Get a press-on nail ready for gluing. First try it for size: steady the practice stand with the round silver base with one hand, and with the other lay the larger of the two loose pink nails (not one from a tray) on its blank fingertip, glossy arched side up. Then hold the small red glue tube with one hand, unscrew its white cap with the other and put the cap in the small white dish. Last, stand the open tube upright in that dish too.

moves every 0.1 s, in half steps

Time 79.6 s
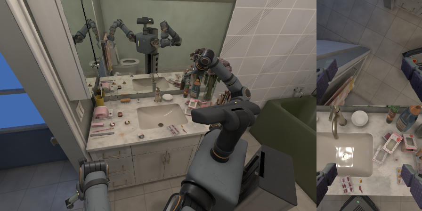C538 R564619478489585552598500521106e631622432 L437657305465593508574522563106e497598230

R501498497 L501498497
R501496497e500496500 L501496497
R501488497e500490500 L501490497e500490500
R503478497e499484503 L501478497e500480500
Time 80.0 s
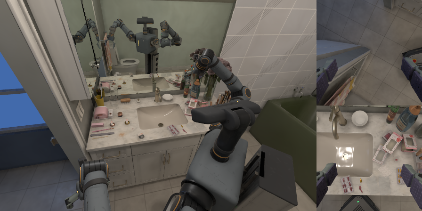C538 R564618478489585552598500521106e631621432 L437657305465593508574522563106e497597230

R504466499e500470500 L501466497e500468500
R503456497e501454497 L501456497e501456502
R501444497e508430486 L501446497e504444505
R501436497e514408474 L501436497e509432507
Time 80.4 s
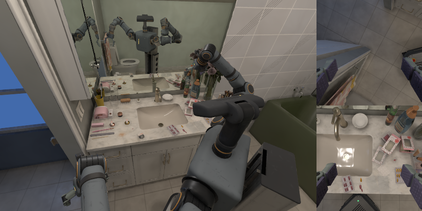C538 R564610478489585552598500521106e632613432 L437648305465593508574522563106e497590230

R501436497e512412474 L501436497e509432507
R501440497e506430487 L501442497e506440504
R501446497e500448500 L502448499e500448500
R500448500e499452503 L502450499e498448501
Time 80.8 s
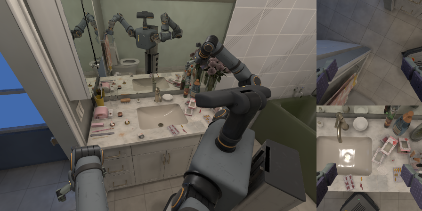C538 R564600478489585552598500521106e633599428 L437638305465593508574522564106e498579231

R500446500e500448500 L502448499e500448500
R501444497e501444497 L501446497e501446502
R503446497e499450503 L501446497e500448500
R502446495e500448500 L503446497e500448500
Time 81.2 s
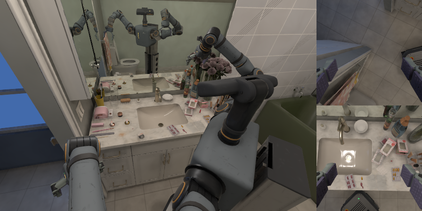C538 R564592478489585552598500521106e633590428 L437630305465593508574522563106e499570231

R501448497e498454505 L501450497e498450501
R501446497e500448500 L501448497e498448501
R501446497e500448500 L501446497e500446500
R501446497e501442497 L501444497e503444501
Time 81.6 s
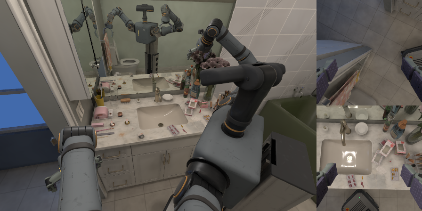C538 R564581478489585552598500521106e633581429 L437620305465593508574522563106e498561231

R501448497e499452503 L501448497e500448500
R502446499e500448500 L501446497e500448500
R502446499e499450503 L501448497e498450501
R502446499e500446500 L501446497e500446500
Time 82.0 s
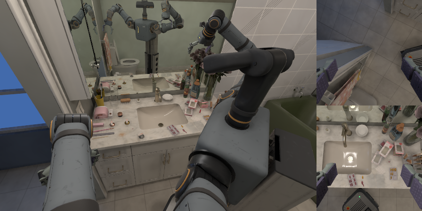C538 R564573478489585552598500521106e633572429 L437612305465593508574522563106e498552231

R501448497e499452503 L501448497e498448501
R501448497e499450503 L503448497e500448500
R503446497e500450500 L503448497e500448500
R503448497e499452503 L503450497e498450501
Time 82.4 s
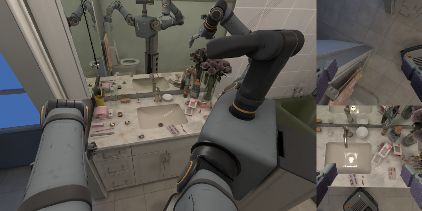C538 R564564478489585552598500521106e633563429 L437603305465593508574522563106e498543230

R503454497e494468513 L501454497e495456498
R501464497e485494529 L501464497e490466495
R501476497e487500524 L501474497e490478497
R501486497e491500512 Le495488498
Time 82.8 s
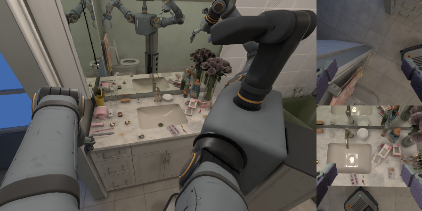C538 R564557478489585552598500521106e631560432 L437596305465593508574522563106e497536230

hold
hold
hold
R498508501499508503460 L497504497506492498460
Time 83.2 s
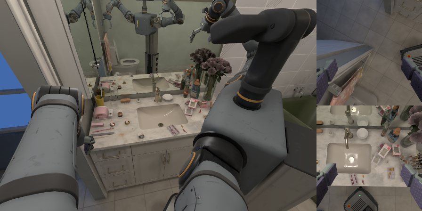C538 R564557478489585552598500521106e631560433 L437595305465593508574522563106e497536230

R490520508496516508460 L487512500512482493460
R476542517490530514460 L475526501522466485460
R466560523488542519500 L466538500530452478500
R463574526485552523460 L460552496535440472460
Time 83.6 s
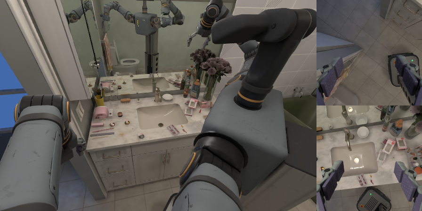C538 R560565481491587548600509502081e629561435 L433600305471595515560506580084e491545227

R461582523486558526460 L459562494535432468470
R466586519486560526465e469548531 L462570490532430465500e457626492
R468590516486562524500e477536519 L469576492529428464500e465636502
R473592514487562522500e482534515 L477580496526430461500e472628506
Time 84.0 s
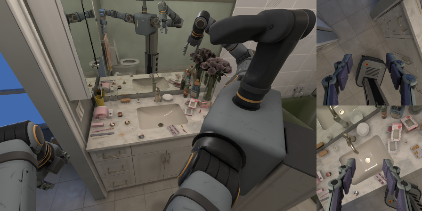C538 R553581485495590542591522464043e624569439 L425613305483595525520479596060e483568225

R476592509487562522500e485528512 L484586497523428459500e483606511
R477594506489562521500e493512505 L492590501520430456500e490608514
R480596503489564521500e502496499 L498592507518430455500e495620521
R483596500489564521500e501492497 L504592511515432454500
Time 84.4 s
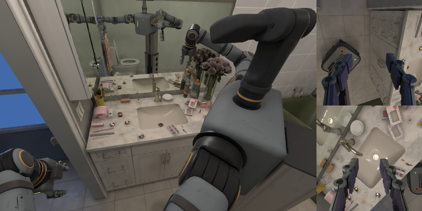C538 R548598487499593537567528432039e622572441 L423629306497594534471467590060e480588227

R485596495489564521500e498498501 L507594514512432453500
R489596493489566521500e498492501 L513594519512432451500
R493596492488566519500e497500499 L516594522509432450500
R496596489490568519500e497500499 L520592527507434449500
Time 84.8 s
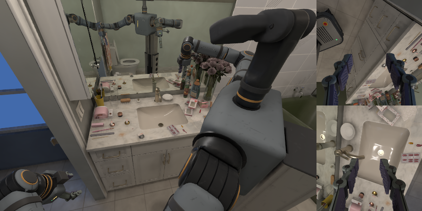C538 R546613486501595531536528411039e621571441 L425644309508591541434474570060e482607233

R498596484490568519500e497514503 L524590530503436445500
R501596480492570518500e498518505 L528588535503436444500
R503594480492570518500e499534503 L529584538503436444500
R506594476491572516500 L531580544500438442500
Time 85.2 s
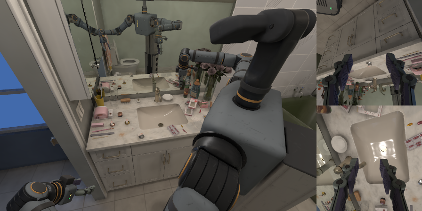C538 R545631484502597525494525403039e621574441 L428660315520584550407500537060e485622243

R509592471491572516500 L533576550498440441500
R510588469491572516500 L536570557497442439500
R509588467491572516500 L537568561494442438500
R510586464491572516500e506546493 L537562567492444437500
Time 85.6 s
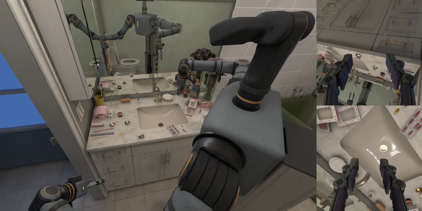C538 R546649478502599517446516417039e621583441 L435675326531574560408540498060e489634253

R512582464492572514500e509552488 L537556572491444435500
R513578461492572514500e509552488 L539550577489446436500
R513576461491574512500e509544484 L540546581489448434500
R512572457491574512500 L539538588488450432500
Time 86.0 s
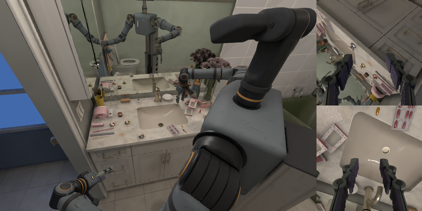C538 R548662473501599512418508444039e623591439 L440683339538564566432568472060e492640266

R512570457491574512500 L538534592485452431500
R512568457491574512500 L538526599483452430500
R514564457491574512500 L540520603482454428500
R515562454491574510500 L539512607479456425500
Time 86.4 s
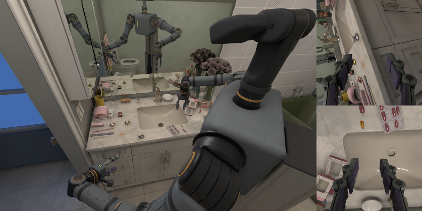C538 R550677465498600506400499491039e625596436 L447689359544551574485586450060e494644280

R515558454489572510500 L538506610479458425500
R513556455488574509500 L539498613476462424500
R513554455488574509500 L542494615475464422500
R514552452488574507500 L543486616474466422500
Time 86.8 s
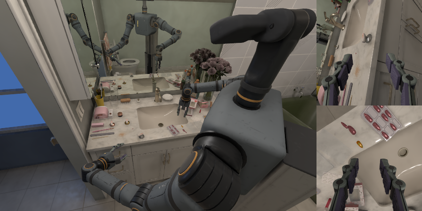C538 R552687458495600500407495536039e627601433 L454690380548538579537573442060e494643295

R514550452489572506500 L545480618471468421500
R514548452489574506500 L547474617470472424500
R514546452489574506500 L550470614468474424500
R517542453487572505500 L552468607467478427500
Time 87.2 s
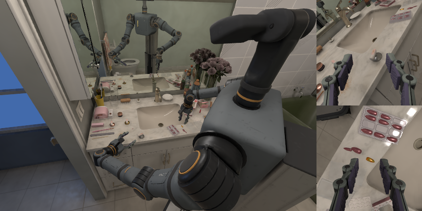C538 R555695451491600497428496569039e631606428 L461686398550530581570541442060e494639309

R516536456487566505500 L552468596469482433500
R512528464489552504500 L544472573474486448500
R509518473492538503500 L531478550482490464500
R505508485 L515486524489494481500
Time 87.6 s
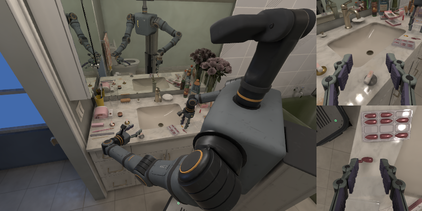C538 R557702444487599494458500591039e633608425 L469681414552524582584502446060e495635318

hold
R500498496500502500500 L501498497499500498500
L501498497
hold
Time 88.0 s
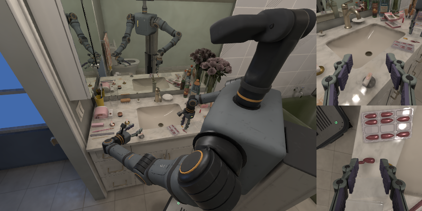C538 R557702444487599494459501591039e633608424 L469681415553524582584499446060e495634319

L501496497
hold
hold
R501496497 L502496493
R500494496 L501494491
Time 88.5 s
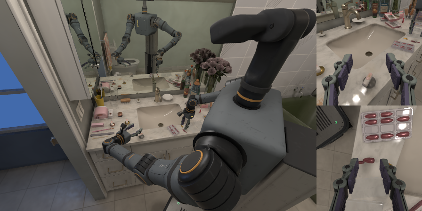C538 R557702444487599494459501591039e633608425 L469681415553524582584500446060e495634319

hold
hold
hold
R503498497
R503504497
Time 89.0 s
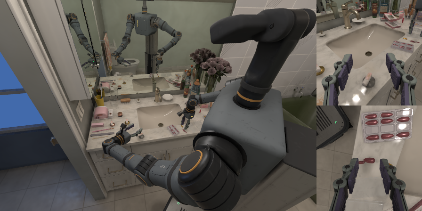C538 R557702444487599494459501591039e633607425 L469681415553524582584500446060e495635319

R501512497502502499500
R501524497502506499500
R499534498502510499500
R500540496500510500500
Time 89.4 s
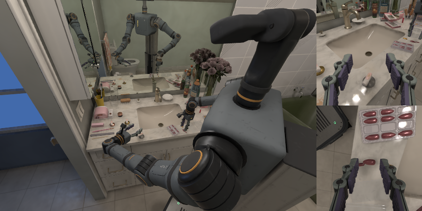C538 R557706444487599495463500593039e633614420 L469681415553524582584500446060e495635319

R499540496501508502500
R500532496
R501524497
R501514497
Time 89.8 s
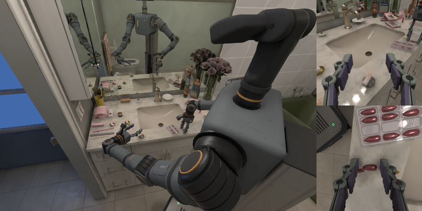C538 R557712443487599495465500594039e632622413 L469681415553524582584500446060e495635319

R502508499
R501504497
hold
hold
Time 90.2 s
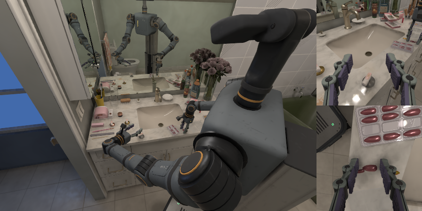C538 R557713443487599495465500594039e631623413 L469681414553524582584500446060e495635319

R502502499
R502502499500502500490
R502500499500502500490
R501500497500500500490
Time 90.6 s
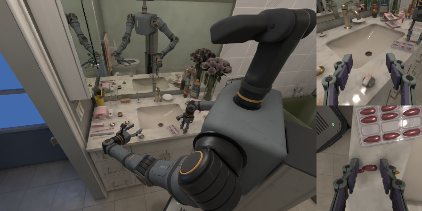C538 R557713443487599495466500594035e631623413 L469681414553524582584500446060e495635319

hold
R501502497500500500494
hold
hold
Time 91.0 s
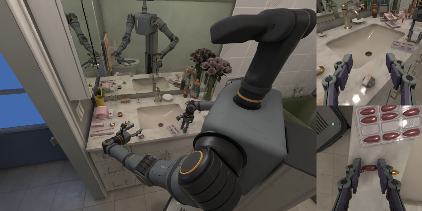C538 R557712443487599495466500594028e631623413 L469681414553524582584500446060e495635319

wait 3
R501498497
R501494497
R501484497
R501476497
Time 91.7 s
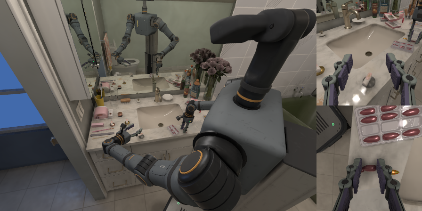C538 R557712443487599495466500594027e632623413 L469681415553524582584500446060e495635319

R501470497
R501470497
R501476497
R501482497
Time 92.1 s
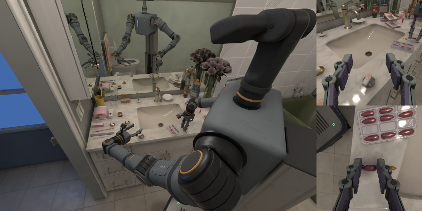C538 R557708443487599495466500594027e633617418 L469681415553524582584500446060e495635319

R501490497
hold
R501496497
hold
hold
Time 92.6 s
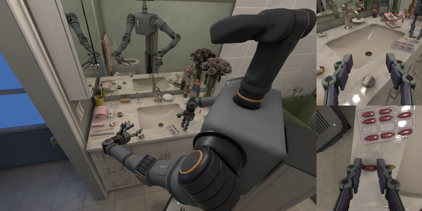C538 R557706443487599495466500594027e633615419 L469681415553524582584500446060e495635319

R488492496502492499500
R470484494502482499500
R443472491502466499500
R421462488502452499500
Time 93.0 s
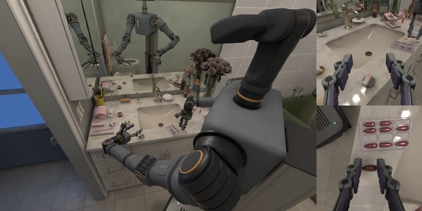C538 R551704443488599494454500589027e631620417 L469681415553524582584500446060e495635319

R403456485502442499500
R394454484504438499500
R389454483504436499500
R390454485504434499500
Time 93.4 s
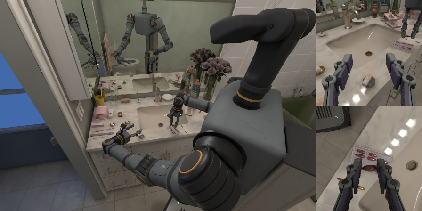C538 R533696440491599492424499565027e614638409 L469681415553524582584500446060e495635319

R390454485504434499500
R389456483504434499500
R388458484504434499500
R388460484504434499500
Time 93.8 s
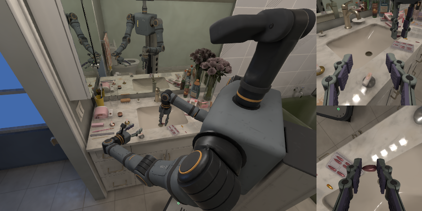C538 R516690438495599491406498535027e588647401 L469681415553524582584500446060e496635319

R388460484504432499500
R388462484504432499500
R388464484504432500500
R388466486504432500500
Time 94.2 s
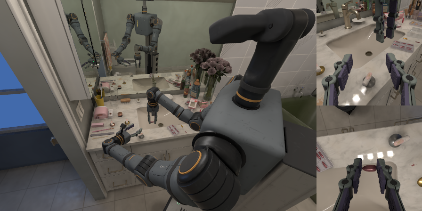C538 R493683434500600491401499489027e563645396 L469681415553524582584500446060e496635319

R393468486504434500500
R399470486504438500500
R419476489503452501500
R442482494503466501500
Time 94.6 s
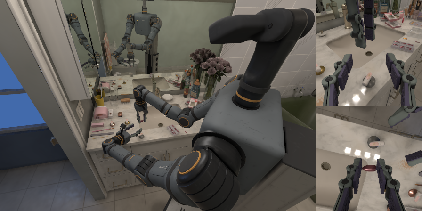C538 R476678432504600493410500456027e545636394 L469681414553524582584500446060e496635318

R471490498503482501500
hold
R502498499501498502500
hold
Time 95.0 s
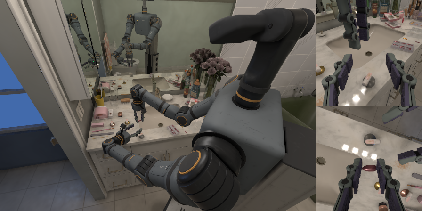C538 R474677432504600494413500450027e541633394 L469681414553524582584500446060e496635318

hold
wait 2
R502500499
hold
hold
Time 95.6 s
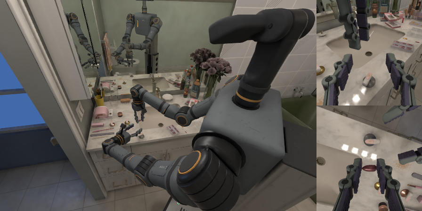C538 R474677432503600494413500450027e542633394 L469681414553524582584500446060e496635319

hold
R502500499 L503498497
R502508499e497506503 L503506497e494504502
R502522499e497520503 L503520497e494520502
R503540497e497538503 L503540497e493534505
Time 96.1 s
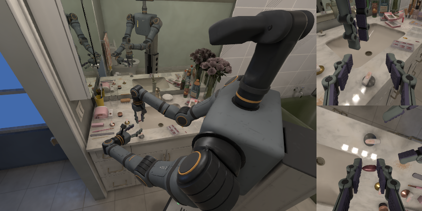C538 R474679432503600494413500451027e542635395 L469682414553524582584500446060e496636318

R501556497e499548503 L502554499e488538507
R501560497e499550503 L502560499e486540507
R501558497e499550503 L501556497e489542506
R502550499e499548503 L501550497e492546503
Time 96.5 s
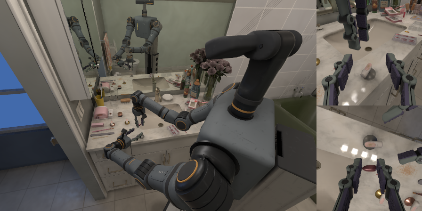C538 R474689432503600494413500451027e542644395 L469693415553524582584500446060e495644319

R503548497e497548503 L503546497e494548502
R502546499e497548503 L503546497e495546504
R501542497e497546503 L503542497e500550500
R502528499e495540504 L501528497e504548499
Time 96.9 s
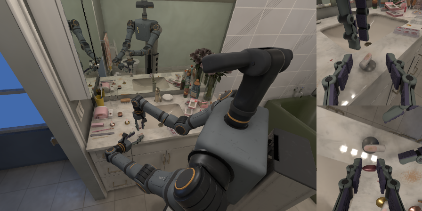C538 R474697432503600494413500450027e542653395 L469700414553524582584500446060e495653319

Le504528499
hold
hold
hold
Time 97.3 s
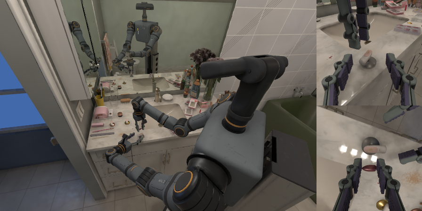C538 R474700432503600494413500450027e542656395 L469703414553524582584500446060e496658318

hold
hold
L505504502500498500500
R501498497 L509510507500496500500
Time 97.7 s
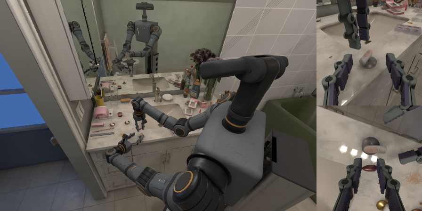C538 R474700432503600494413500451027e542656395 L469704415552524582584500446060e496657319

L516522515500492500500
L518530521500490500500
L520536525499488503500
L518532525499488503500
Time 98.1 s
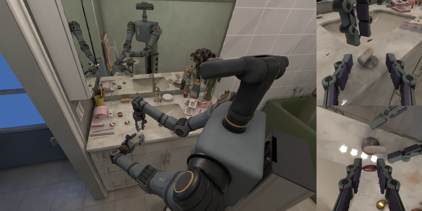C538 R474700432503600494413500451027e542656395 L471709418548524584587500450060e496656321

L517526524498490501500
L516520520500492500500
L512512515500494500500
L510506509500494500500
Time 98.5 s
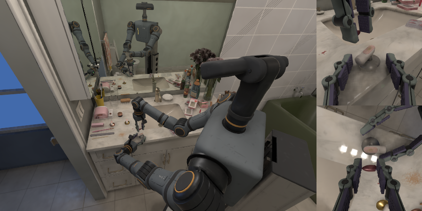C538 R474700432503600494413500451027e542656395 L474713423544524587589500455060e495654324

L506500504
hold
L503496497
hold
L502496495500500500478
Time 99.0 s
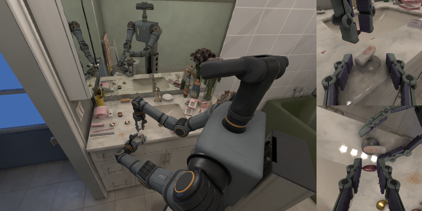C538 R474700432503600494413500450027e542656395 L474714424542524587590500457060e496654324

hold
hold
L503496497
hold
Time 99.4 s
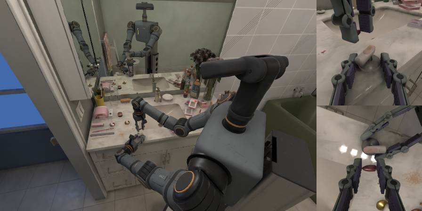C538 R474700432503600494413500451027e542656395 L474714423542524587590500457041e496654324

hold
hold
L503496497501500502496
hold
hold
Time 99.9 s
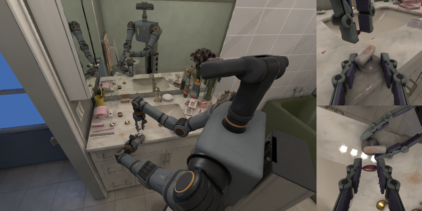C538 R474700432503600494413500451027e542656395 L474714423542524587590500456041e496654324

L503496497500500500500
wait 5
L506494498
hold
hold
hold
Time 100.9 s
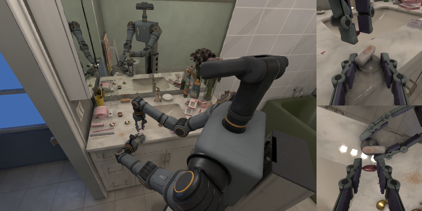C538 R474700432503600494413500451027e542656395 L474714424542524587590500456041e497655324

hold
R504498494
R506500487
R511502479
R515502471500498500500
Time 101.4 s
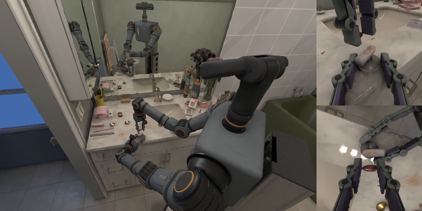C538 R474700430503600494413500451027e542657393 L474714424542524587590500456041e497655324

R516504469
R514506469
R511510479
R508512486
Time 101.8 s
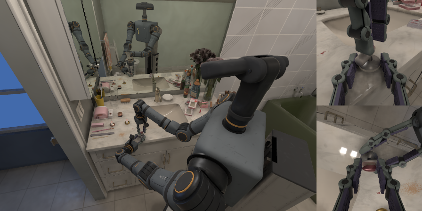C538 R477702426503600494414500450027e545660389 L475713424542524587590500456041e497655324

R504510494
R503508497
R501504497
R501500497500500500508
